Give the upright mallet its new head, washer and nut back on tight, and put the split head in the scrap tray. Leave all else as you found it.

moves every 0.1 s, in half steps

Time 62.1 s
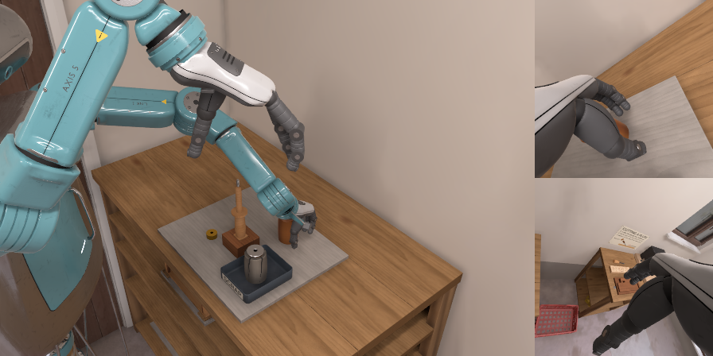C536 R492585377500600500599500487096t515488623i521606624m504606625e426592360 L521734506501600500447501415053t515489625i524421625m506420625e455648519

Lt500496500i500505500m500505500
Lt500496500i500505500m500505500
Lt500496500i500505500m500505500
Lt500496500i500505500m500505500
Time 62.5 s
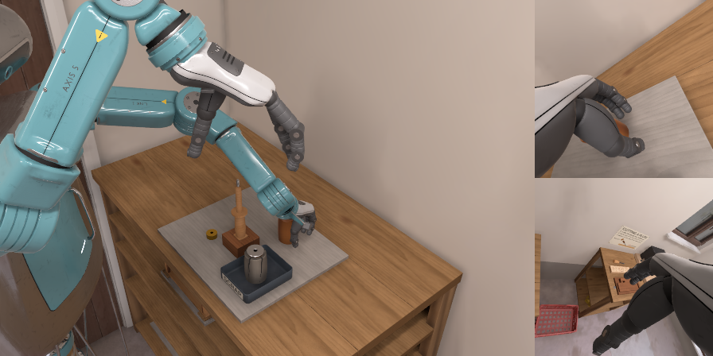C536 R492585377500600500599500487096t515488623i521606624m504606625e426592360 L521734506501600500447501415043t515484625i524427625m506426625e455648519

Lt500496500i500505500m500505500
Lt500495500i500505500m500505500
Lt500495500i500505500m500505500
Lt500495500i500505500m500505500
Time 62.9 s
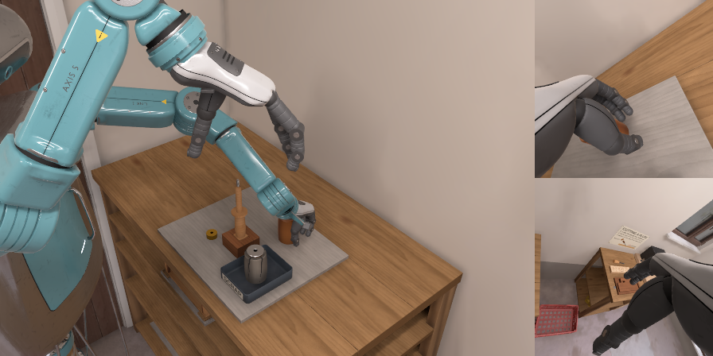C536 R492585377500600500599500487096t515488623i521606624m504606625e426592360 L521734506501600500447501415032t515479625i524433625m506432625e455648519

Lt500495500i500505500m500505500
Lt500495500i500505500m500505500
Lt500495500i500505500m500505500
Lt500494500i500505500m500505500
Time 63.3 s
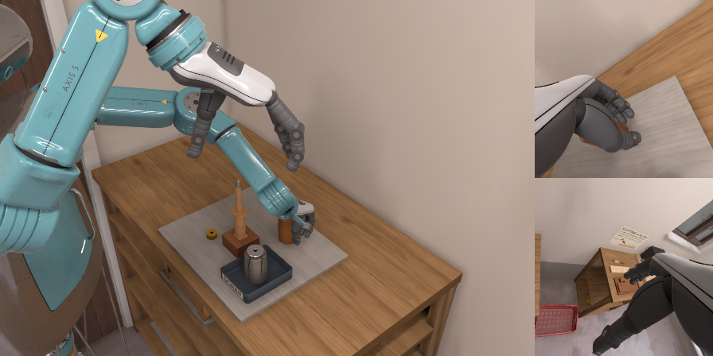C536 R492585377500600500599500487096t515488623i521606624m504606625e426592360 L521734506501600500447501415022t515474625i524438626m506438625e455648519

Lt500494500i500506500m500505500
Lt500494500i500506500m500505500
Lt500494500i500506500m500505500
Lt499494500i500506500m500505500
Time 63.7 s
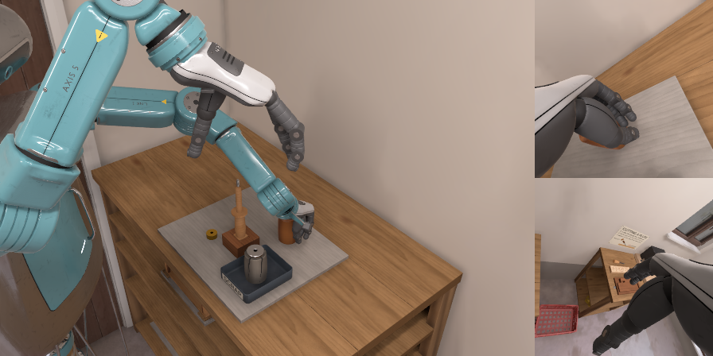C536 R492585377500600500599500487096t515488623i521606624m504606625e426592360 L521734506501600500447501415007t516467625i524445626m506444625e455648519

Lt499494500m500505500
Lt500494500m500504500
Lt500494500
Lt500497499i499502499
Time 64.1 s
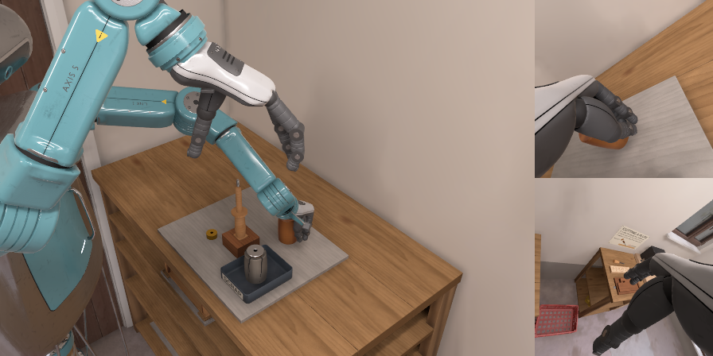C536 R492585377500600500599500487096t515488623i521606624m504606625e426592360 L521734506501600500447501415000t515461625i524449626m506449625e455648519

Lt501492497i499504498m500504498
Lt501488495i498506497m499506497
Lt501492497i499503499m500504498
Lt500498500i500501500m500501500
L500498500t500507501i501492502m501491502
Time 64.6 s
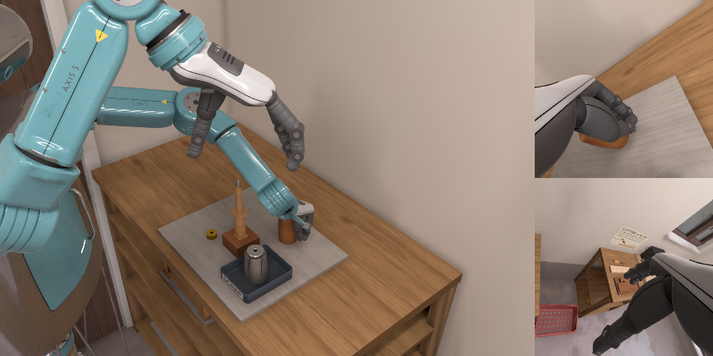C536 R492585377500600500599500487096t515488623i521606624m504606625e426592360 L521734506501600500447501415000t515458624i524450625m507450625e455648519

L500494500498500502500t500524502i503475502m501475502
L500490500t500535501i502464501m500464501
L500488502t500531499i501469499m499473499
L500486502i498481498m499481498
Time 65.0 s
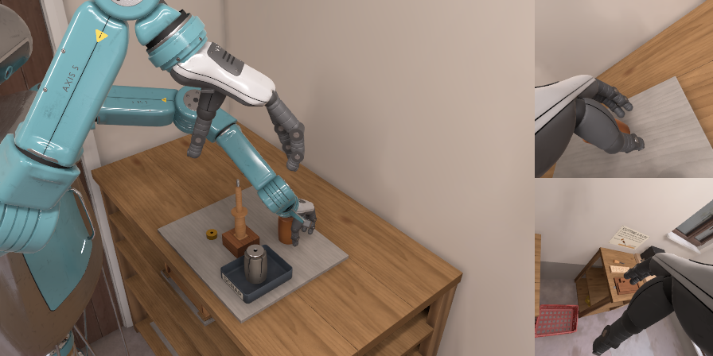C536 R492585377500600500599500487096t515488623i521606624m504606625e426592360 L521732506500600499447499415054t515488626i526418627m507419627e455646520

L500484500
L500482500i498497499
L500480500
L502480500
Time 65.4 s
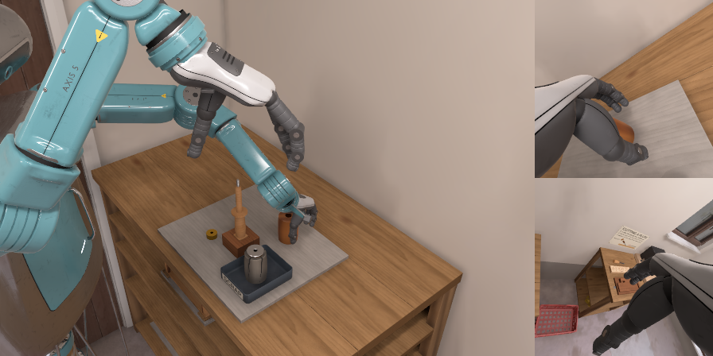C536 R492585377500600500599500487096t515488623i521606624m504606625e426592360 L521729506500600499447499415070t515495624i524411625m506410625e455644522

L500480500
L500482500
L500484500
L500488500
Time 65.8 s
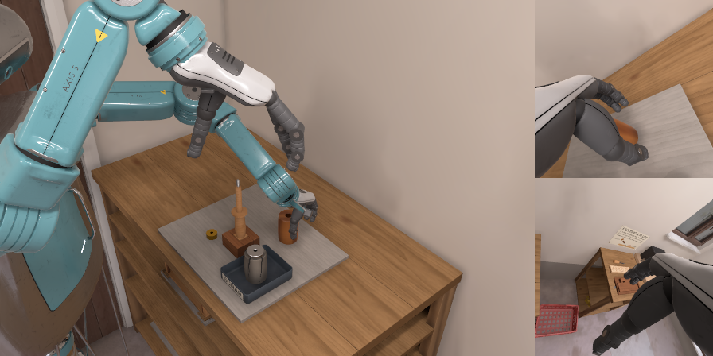C536 R492585377500600500599500487096t515488623i521606624m504606625e426592360 L521725506500600499447499415070t515495624i524411625m506410625e455642523

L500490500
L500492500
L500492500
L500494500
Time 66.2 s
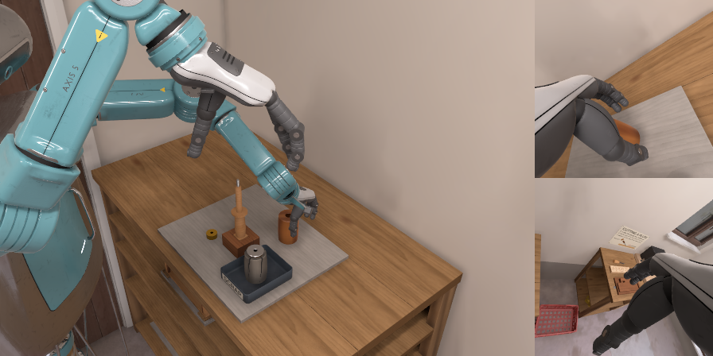C536 R492585377500600500599500487096t515488623i521606624m504606625e426592360 L521723506500600499447499415070t515495624i524411625m506410625e455641524

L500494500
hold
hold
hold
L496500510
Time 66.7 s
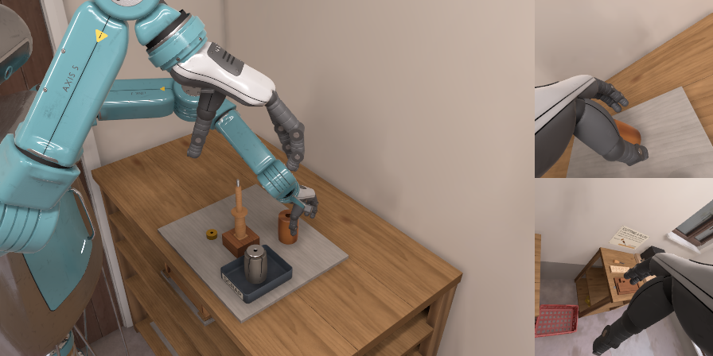C536 R492585377500600500599500487096t515488623i521606624m504606625e426592360 L521722506500600500447499415070t515495624i524411625m506410625e455640524

L489498520502500500500
L481494535
L476494547e482482545
L474496553e478480549
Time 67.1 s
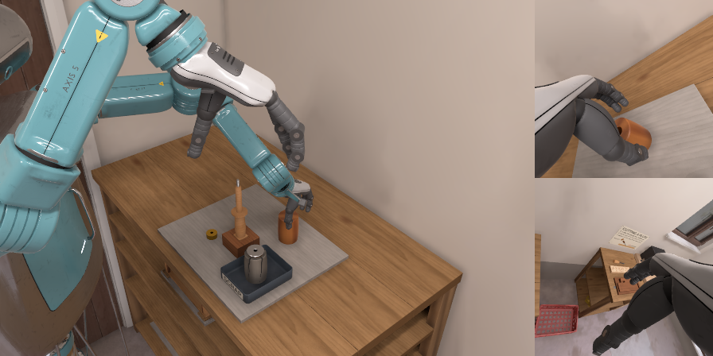C536 R492585377500600500599500487096t515488623i521606624m504606625e426592360 L517721513500600500447500415070t515495624i524411625m506410625e453638531

L474500549
L479504539
L487508526
L496506512
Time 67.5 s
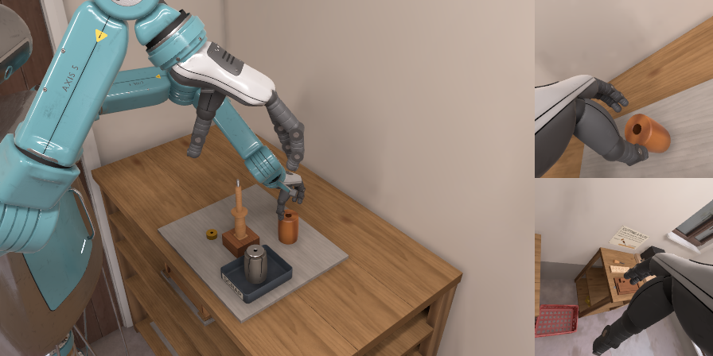C536 R492585377500600500599500487096t515488623i521606624m504606625e426592360 L513721521500600500447500415070t515495624i524411625m506410625e449637538

hold
hold
L500514500
L500530500
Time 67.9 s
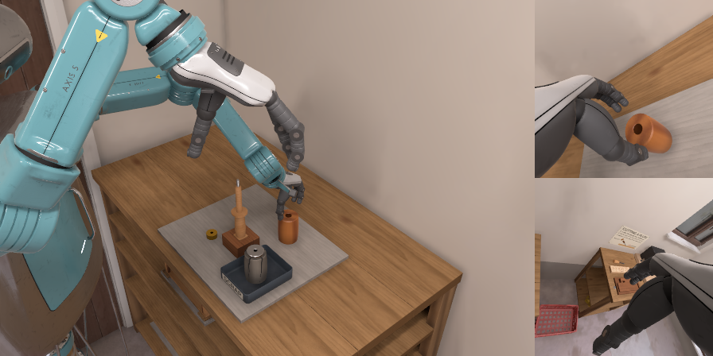C536 R492585377500600500599500487096t515488623i521606624m504606625e426592360 L513723522500600500447500415070t515495624i524411625m506410625e449638538

L500546500
L500550500
L500542500
L500526500
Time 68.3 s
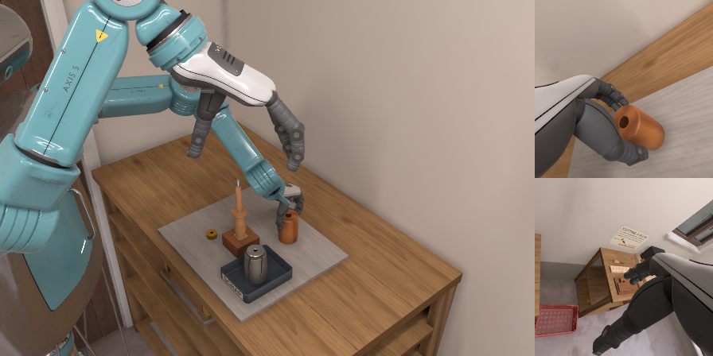C536 R492585377500600500599500487096t515488623i521606624m504606625e426592360 L513732522500600500447500415070t515495624i524411625m506410625e450643535

L500512500
L500504500
hold
Lt500495500i500503500m500503500
Lt500493500i500505500m500505500
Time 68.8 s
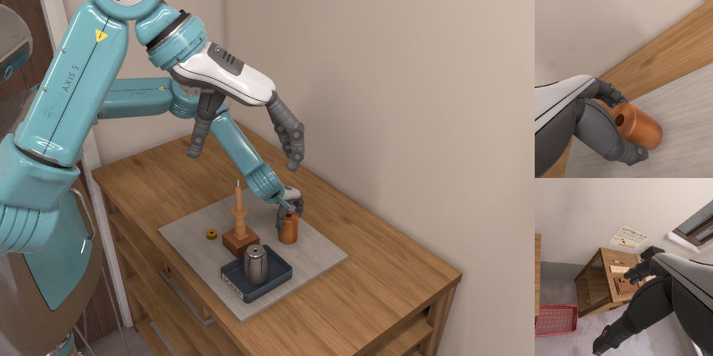C536 R492585377500600500599500487096t515488623i521606624m504606625e426592360 L513734522500600500447500415069t515495624i524411625m506411625e450645535

Lt500493500i500505500m500505500
Lt500494500i500505500m500505500
Lt500495500i500505500m500505500
Lt500500501i500505500m500505500
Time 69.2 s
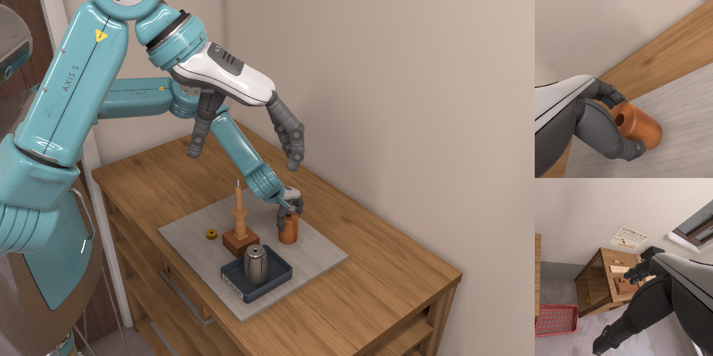C536 R492585377500600500599500487096t515488623i521606624m504606625e426592360 L513734522500600500447500415057t515488624i524417625m506416625e450645535

Lt500501500i500505500m500505500
Li500501500m500505500
Lt500496500i500501500m500501500
Lt501487499i500504500m500503499
Lt501479497i499508499m500506498
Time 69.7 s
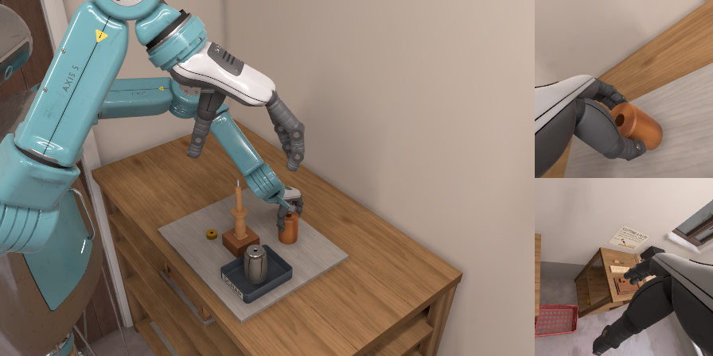C536 R492585377500600500599500487096t515488623i521606624m504606625e426592360 L513734522500600500447500415052t515487624i524420625m506421625e450645535

Lt501480497i499509499m500508498
Lt501480497i499512499m500511498
hold
hold
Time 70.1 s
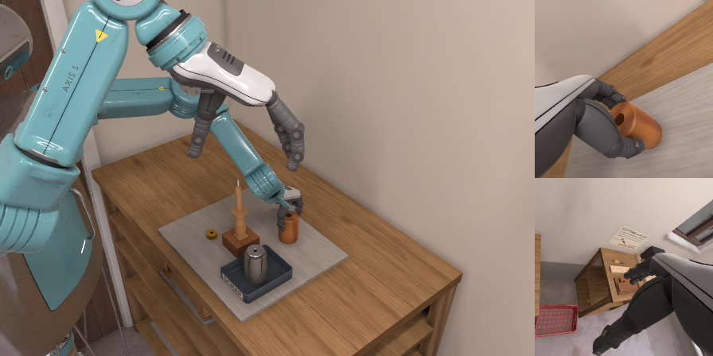C536 R492585377500600500599500487096t515488623i521606624m504606625e426592360 L513734522500600500447500415049t515486624i524421626m506421625e450645535

Lt502479497
hold
L500498500
L500486500
L500470500
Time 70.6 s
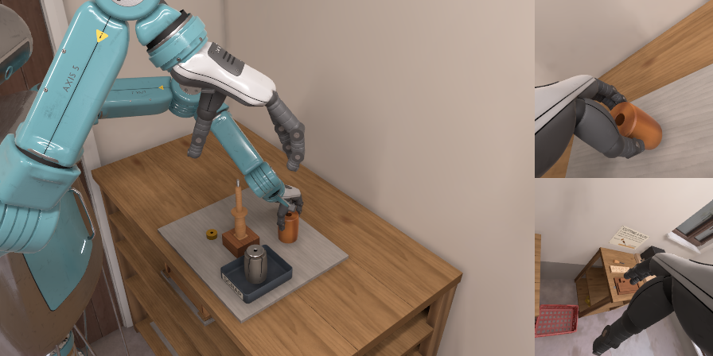C536 R492585377500600500599500487096t515488623i521606624m504606625e426592360 L513732522500600500447500415049t515486624i524421626m506422625e450644535

L500448500
L498430500
L496412498
L492400498e483448529
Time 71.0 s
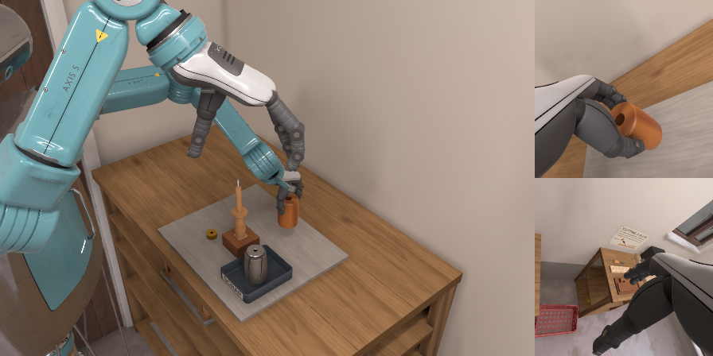C536 R492585377500600500599500487096t515488623i521606624m504606625e426592360 L512717521500600500447500415049t515486624i524421626m506421625e448637540

L486396496498500500500e481440527
L478396495
L470398493
L464402493
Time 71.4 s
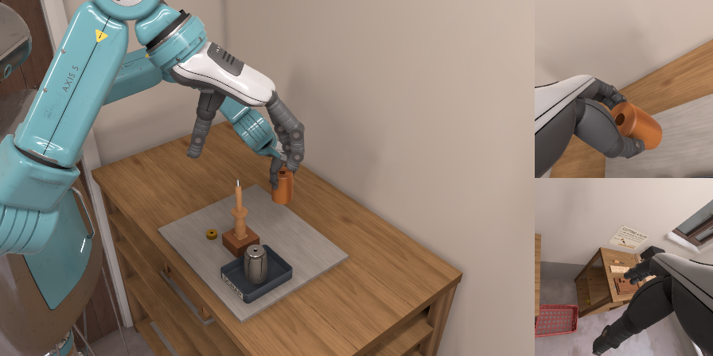C536 R492585377500600500599500487096t515488623i521606624m504606625e426592359 L507695520500600499447500416049t515486624i524421626m506421625e443626546

L456406489
L444412486e471462523
L433422484e469466523
L425434483e467472525
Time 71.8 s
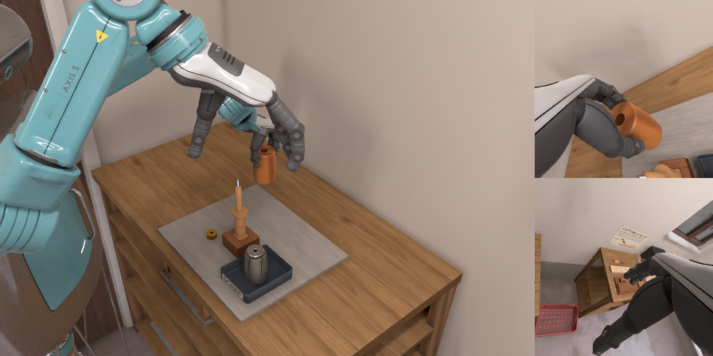C536 R492585377500600500599500487096t515488623i521606624m504606625e426592360 L495677517501600500446500416049t515486624i524421626m506421625e437618552

L425452483e473480519
L431470484
L446490486
L464502491
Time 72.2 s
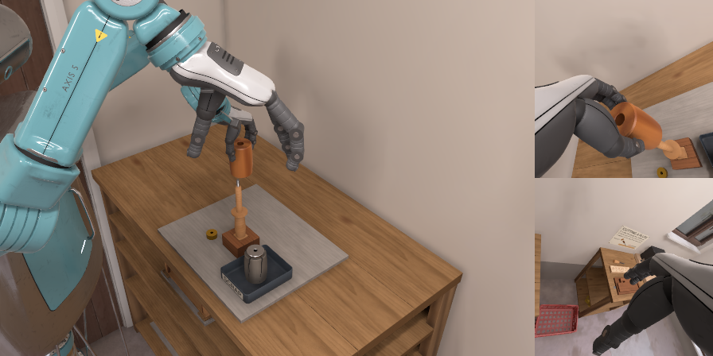C536 R492585377500600500599500487096t515488623i521606624m504606625e426592360 L482672514501600500446500416049t515486624i524421626m506421625e432615556

L482504495
hold
hold
hold
L500510498
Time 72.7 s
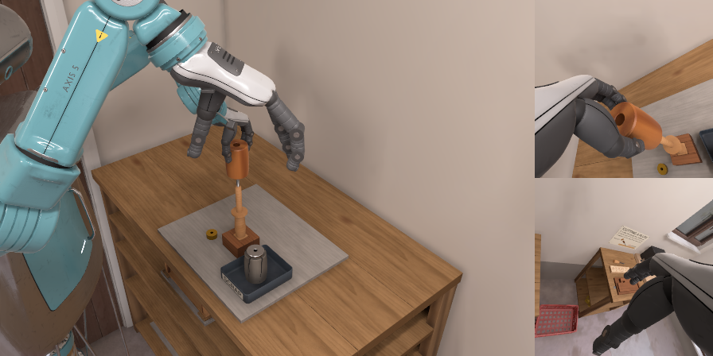C536 R492585377500600500599500487096t515488623i521606624m504606625e426592360 L480672514500600500447500415049t515486624i524421626m506421625e431616556

L500520498
L500526498
L500528500
L500530500
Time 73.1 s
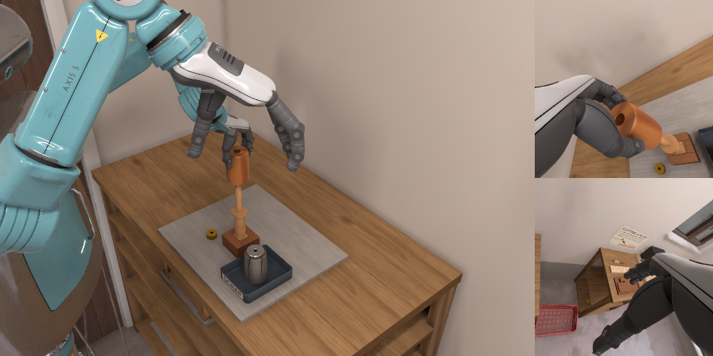C536 R492585377500600500599500487096t515488623i521606624m504606625e426592360 L480677514500600500447500415049t515486624i524421626m506421625e432618556

L500530500
L500536500
L500548500e510514492
L500560500e512514490
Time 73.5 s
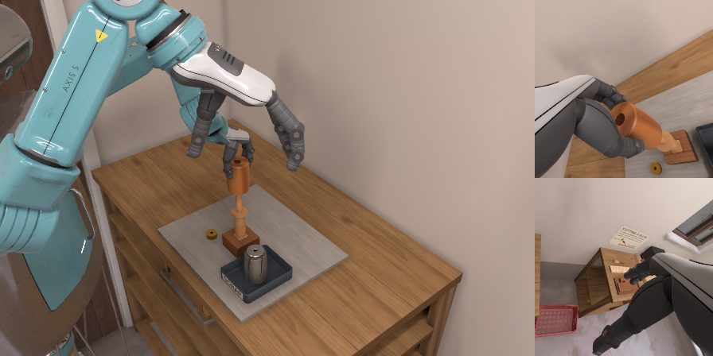C536 R492585377500600500599500487096t515488623i521606624m504606625e426592360 L480686514500600500447500415049t515486624i524421626m506421625e434621555

L500566500
L500564500
L500556500
L500540500
